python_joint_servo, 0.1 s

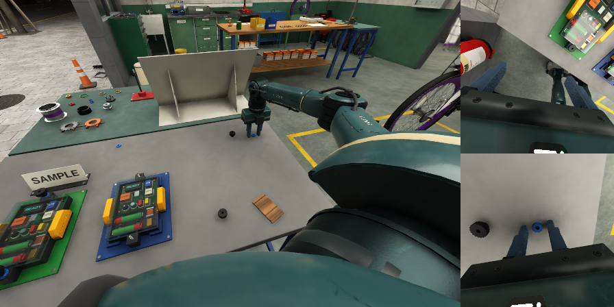R joints 71 57 -77 57 -97 82 19, 523 -498 12, -1 1 -100, -34 -94 0, 36. L joints -24 119 26 97 116 -85 19, 421 416 237, 0 0 -100, 0 -100 0, 110. Torso joints 398. Base. Head -37 44. Camera 95 -49 479, 58 -43 -69, -60 -80 0
right.servo_j([1.234, 0.989, -1.337, 0.994, -1.692, 1.435, 0.340])
right.gripper.move(0.036)
left.servo_j([-0.422, 2.081, 0.449, 1.696, 2.027, -1.492, 0.327])
left.gripper.move(0.110)
torso.move(0.398)
base.move(0.000, 0.000, 0.000)
head.move(-0.640, 0.768)

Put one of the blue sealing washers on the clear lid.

right.servo_j([1.232, 0.995, -1.337, 1.009, -1.697, 1.428, 0.349])
right.gripper.move(0.000)
